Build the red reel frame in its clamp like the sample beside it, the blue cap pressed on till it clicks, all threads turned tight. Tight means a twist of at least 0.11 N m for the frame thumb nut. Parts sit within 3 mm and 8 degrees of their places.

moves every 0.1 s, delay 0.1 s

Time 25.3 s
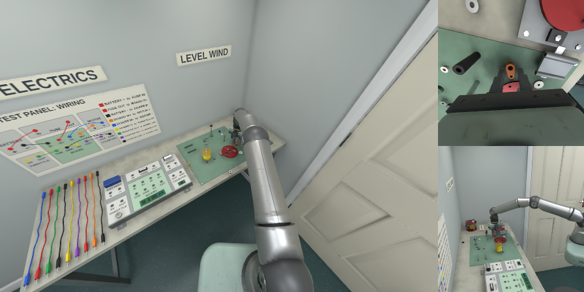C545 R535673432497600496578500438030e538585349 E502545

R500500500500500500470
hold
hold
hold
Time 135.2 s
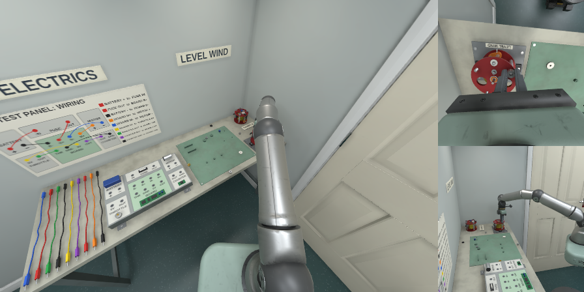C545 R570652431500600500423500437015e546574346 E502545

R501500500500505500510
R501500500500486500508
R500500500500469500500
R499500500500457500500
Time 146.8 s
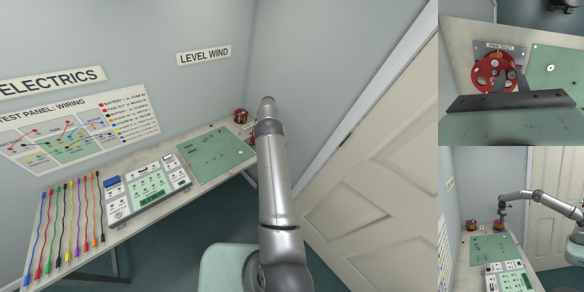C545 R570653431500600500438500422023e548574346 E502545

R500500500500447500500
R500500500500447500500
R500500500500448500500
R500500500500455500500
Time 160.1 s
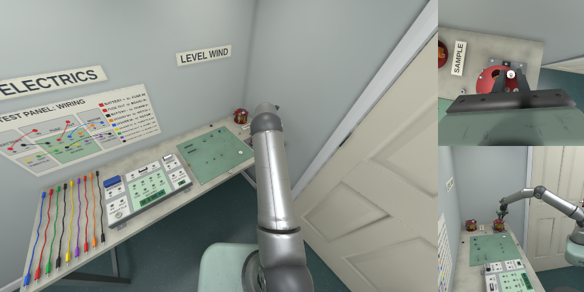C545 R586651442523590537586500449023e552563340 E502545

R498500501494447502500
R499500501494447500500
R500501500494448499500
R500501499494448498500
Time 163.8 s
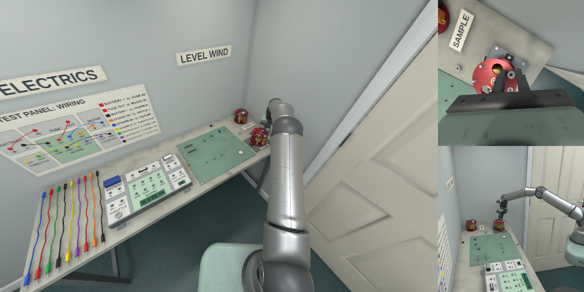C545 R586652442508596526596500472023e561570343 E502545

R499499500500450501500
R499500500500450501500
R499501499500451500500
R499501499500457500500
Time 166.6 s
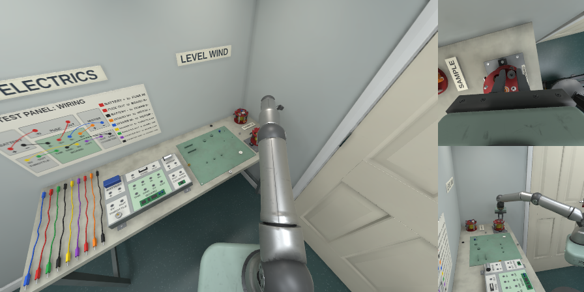C545 R587652442524596513550500414023e552579348 E502545

R499500500500450500500
R499500501500450500500
R499500500500450500500
R499500500500450501500
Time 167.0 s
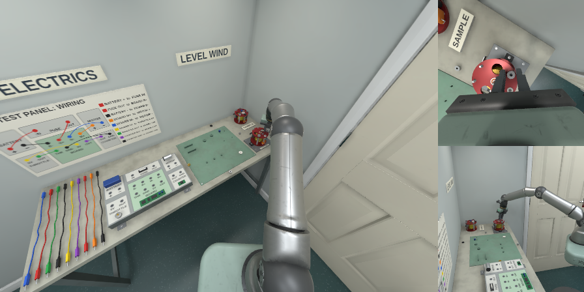C545 R586652442506596527598500481023e564570342 E502545

R499500500500450501500
R499500500500450500500
R499500500500451500500
R500500499500457500500
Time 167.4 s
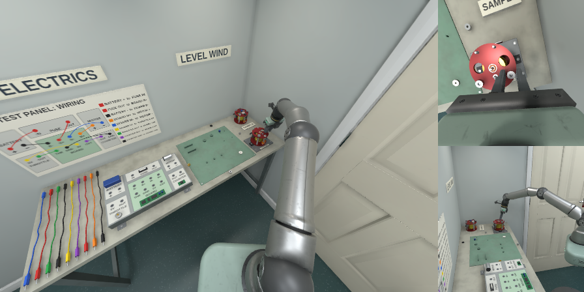C545 R585652442485596523584500554023e575580343 E502545

R500501499500466500500
R499501499500481500500
hold
hold
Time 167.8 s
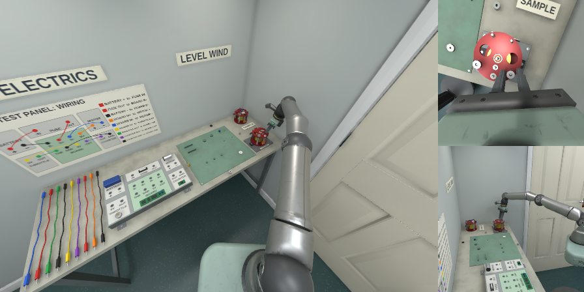C545 R585652442477596515556500583023e576590345 E502545

R500500500500500500500
hold
R500500500500502500477
R500500501500514500500
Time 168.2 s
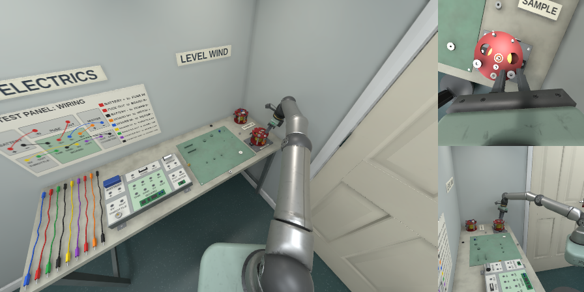C545 R585652442477596515556500583023e576590345 E502545

R501499501500527500500
R501499501500539500500
R501499501500547500500
R501499501500549500500
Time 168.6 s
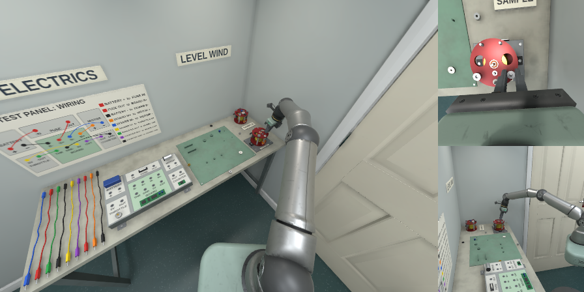C545 R585652442486596524587500549016e575579343 E502545

R501499501500550500500
R501499501500550500500
R501499500500550500500
R501499500500549500500
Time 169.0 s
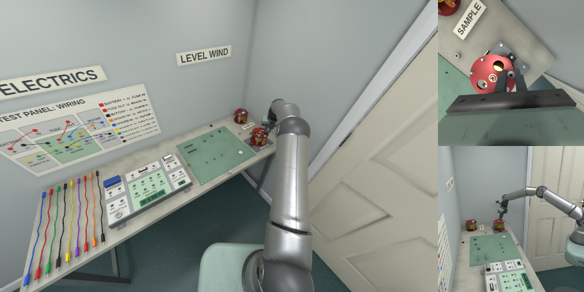C545 R586652442509596526594500466016e561570343 E502545

R501499500500549500500
R501499500500550500500
R501499500500549500500
R501499500500542500500
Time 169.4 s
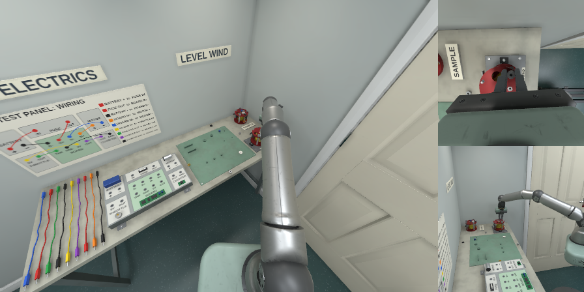C545 R587652442523596514553500415016e553576346 E502545

R500499500500534499500
R500499500501519499500
R500500500501504500510
R500500501500487500507
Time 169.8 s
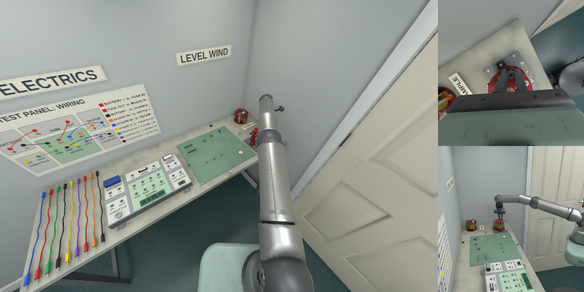C545 R587652442527596505516500401019e553590350 E502545

R500500502500473500500
R499499501500461500500
R499500500500453500500
R499500500500450500500
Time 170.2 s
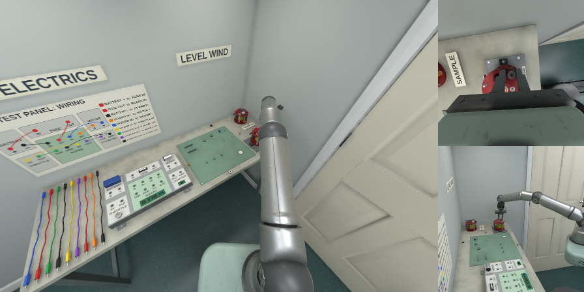C545 R586652442521596518565500424023e553575346 E502545

R499500501500450500500
R499500501500450500500
R499500500500450500500
R499499500500450500500
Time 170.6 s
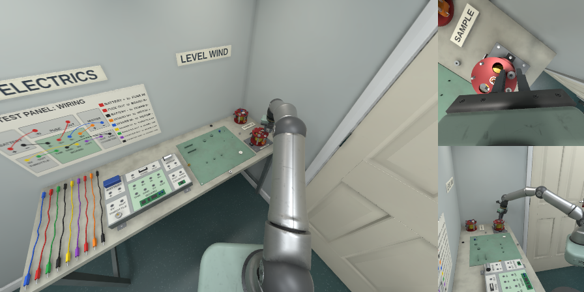C545 R586652442503596527600500491023e565570342 E502545

R499500500500450500500
R499500500500450500500
R499500500500451500500
R499501500500457500500
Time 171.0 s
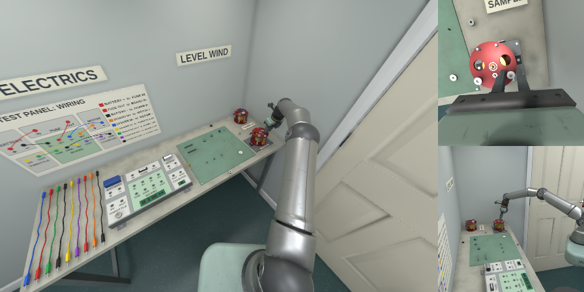C545 R585651442483596522579500561023e576580343 E502545

R500501499500466500500
R500500499500481500500
R500500500500496500477
R499500500500513500500
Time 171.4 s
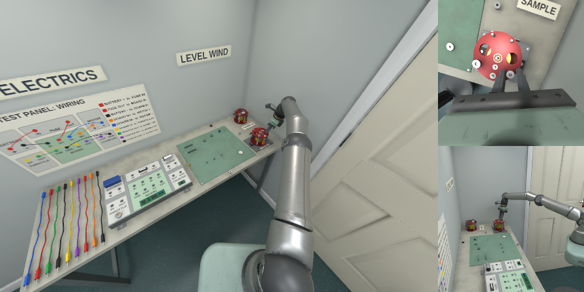C545 R585652442477596515556500583016e576590346 E502545

R501500501500528500500
R501500501500540500500
R501500501500547500500
R502500501500549500500
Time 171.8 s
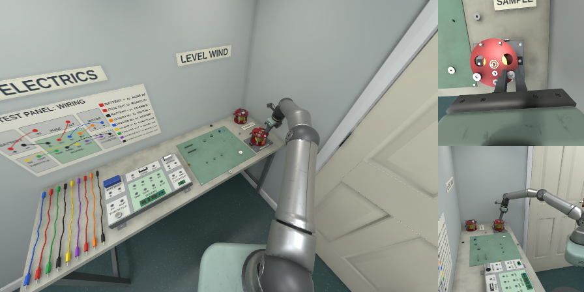C545 R585652443489596525591500541015e574575342 E502545

R502500501500550500500
R502500500499550500500
R501500500500550500500
R501500500500550500500
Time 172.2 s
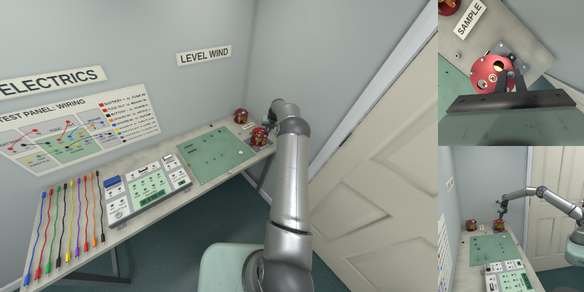C545 R586652442509596526594500466015e561570343 E502545

R501500500500550500500
R501500500500550500500
R501500500500548500500
R500500500500542500500
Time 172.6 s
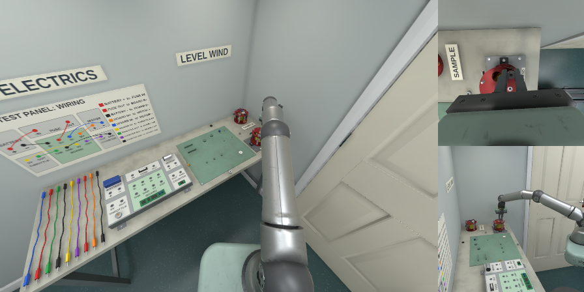C545 R587652442524596512546500411015e552580348 E502545

R500500500501534500500
R500500500501519500500
hold
R499500501500501500500
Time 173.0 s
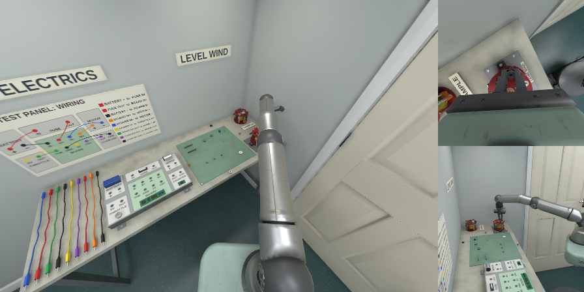C545 R587652442527596504515500401015e553590351 E502545

hold
hold
R500500501500486500510
R500500502500471500508
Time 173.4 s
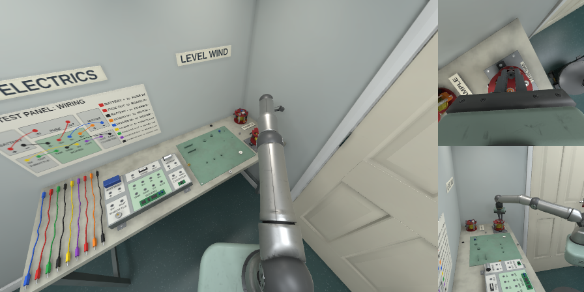C545 R587652442527596506523500403017e553588350 E502545

R499500502500460500500
R499500501500453501500
R499499500500450501500
R499500500500450500500
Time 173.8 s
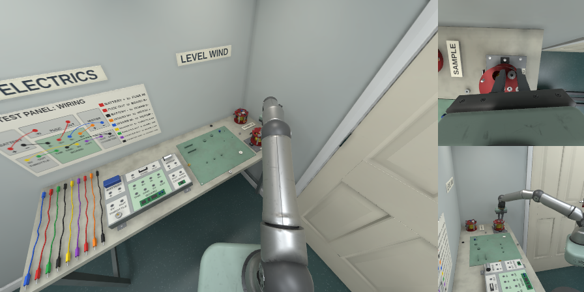C545 R586652442517596521579500438023e556573345 E502545

R498500501500450500500
R499500501500450500500
R500500500500450500500
R499500499500450500500
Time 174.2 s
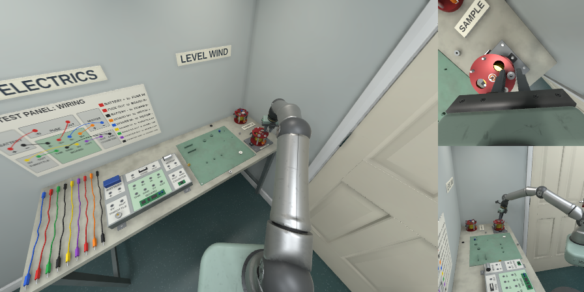C545 R586652443498596527600500509023e568571342 E502545

R499500500500450500500
R499500500500451500500
R499500499500457501500
R500501499500466501500
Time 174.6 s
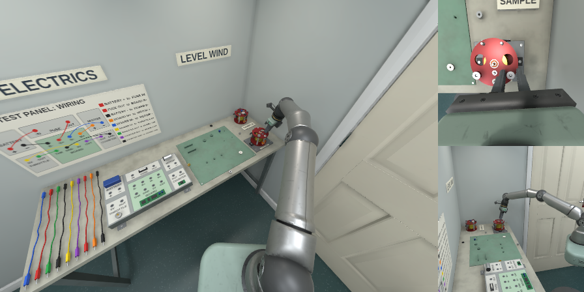C545 R585652442482596520574500567023e575580343 E502545

R500501499500481500500
R499501500500496500477
R499499500500513500500
R501501502500528499500
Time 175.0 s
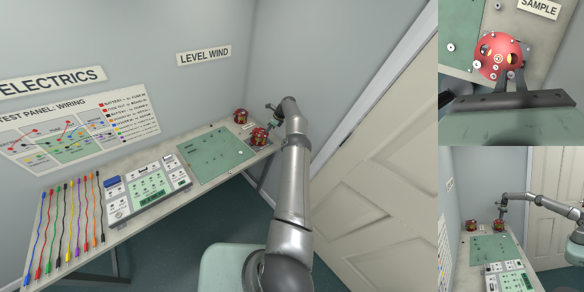C545 R585652442478596517562501578016e576588345 E502545

R501501502500539499500
R501501502500547500500
R502501502500550500500
R502501501500550500500
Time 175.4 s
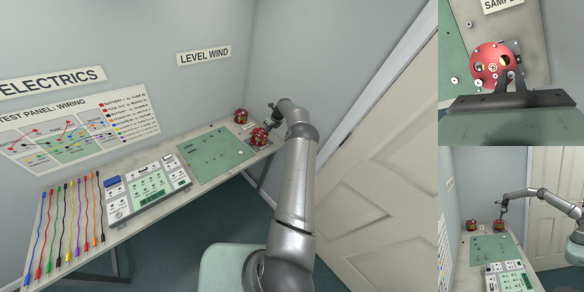C545 R586652443493596526597500523015e571573342 E502545

R502501501500550500500
R502501501500550500500
R501501501500550500500
R501501500500550499500
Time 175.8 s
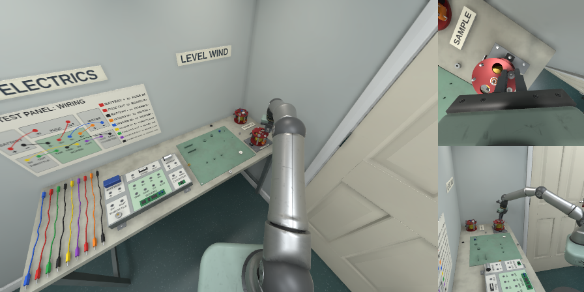C545 R586652442511596525591500458015e561570343 E502545

R501500500500550499500
R501500500500549500500
R501500500501543500500
R500500501501534499500
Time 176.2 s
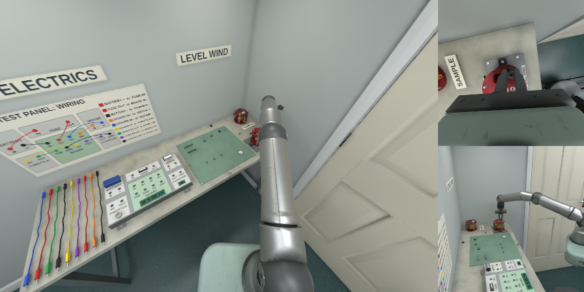C545 R587652442526596508532500405015e552584349 E502545

R500500501501519499500
R500500501501504500510
R500500502500487500508
R500500502500472500500
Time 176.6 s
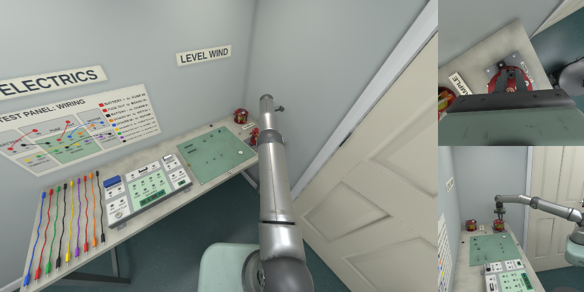C545 R587652442527596505519500402026e553590350 E502545

R500500501500461500500
R499499501500454500500
R499500501500451500500
R499500500500450501500
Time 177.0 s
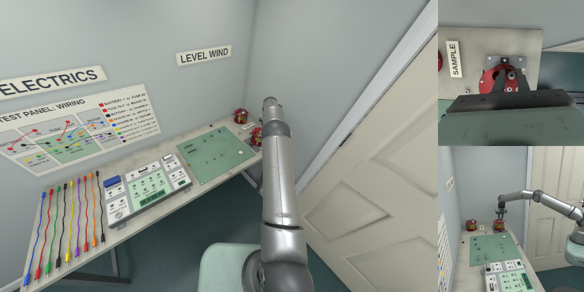C545 R586652442519596519572500431023e553576346 E502545

R499500500500450501500
R499500501500450500500
R499500500500450500500
R499500500500450500500
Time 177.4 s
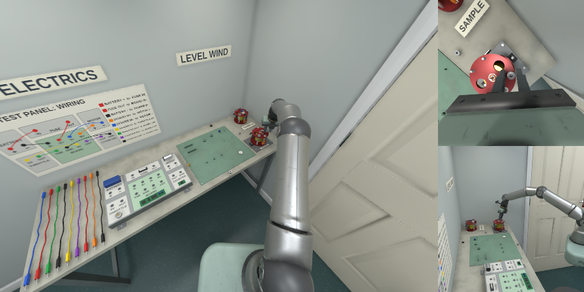C545 R586652443497596527600500509023e568572342 E502545

R499500500501450500500
R499500500500451500500
R500500499500457500500
R500501499500466500500
